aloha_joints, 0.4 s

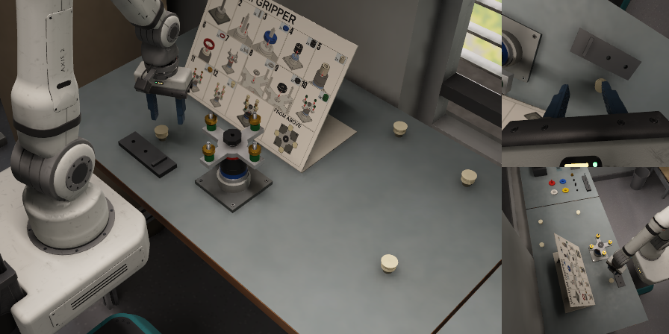R joints -13 9 140 -1 32 164, 370 73 106, -1 -1 -100, -50 87 0, 50. Torso joints 517. Base. Camera -301 -833 1068, 50 49 -71, 70 -72 0
[-0.235, 0.153, 2.447, -0.015, 0.555, 2.870, 0.45, 0.517, 0.000, 0.000, 0.000]

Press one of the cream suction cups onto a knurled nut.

[-0.334, 0.310, 2.425, -0.002, 0.414, 2.887, 0.45, 0.517, 0.000, 0.000, 0.000]
